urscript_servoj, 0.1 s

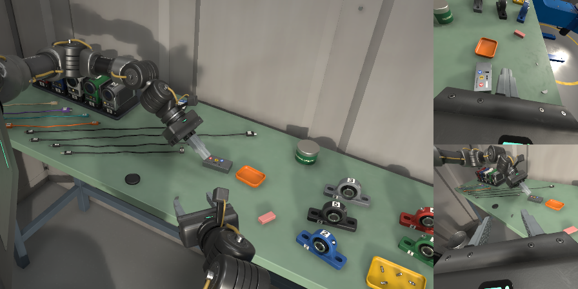R joints 50 29 -31 108 -69 13 -122, 493 -36 1037, -4 95 -29, 100 6 5, 62. L joints 58 57 -62 108 -39 -5 -106, 597 231 932, 52 -64 -56, -78 -63 0, 0. Torso joints 703. Camera 304 -670 1728, 26 73 -62, 96 -29 7
servoj([0.8749, 0.5039, -0.5436, 1.8850, -1.2113, 0.2324, -2.1218]) # right
rq_move(110) # right
servoj([1.0054, 1.0024, -1.0784, 1.8783, -0.6876, -0.0933, -1.8416]) # left
rq_move(255) # left
set_torso([0.703])

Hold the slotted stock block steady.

servoj([0.8742, 0.5046, -0.5424, 1.8877, -1.2110, 0.2317, -2.1198]) # right
servoj([0.9936, 1.0124, -1.0758, 1.8831, -0.6745, -0.1113, -1.8352]) # left
rq_move(162) # left
